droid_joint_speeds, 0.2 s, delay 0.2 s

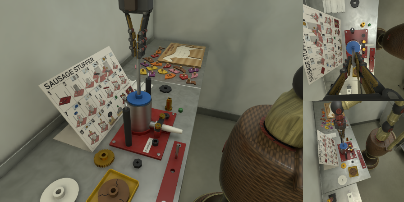R joints -17 1 25 86 0 69 -89, 547 162 351, -1 0 -100, -96 -27 1, 12. Torso joints 261. Camera 185 618 560, 45 -68 -58, -83 -56 2

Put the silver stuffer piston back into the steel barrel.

[-0.01, 0.01, 0.07, 0.07, 0.00, -0.14, 0.01, 0.95, 0.000]
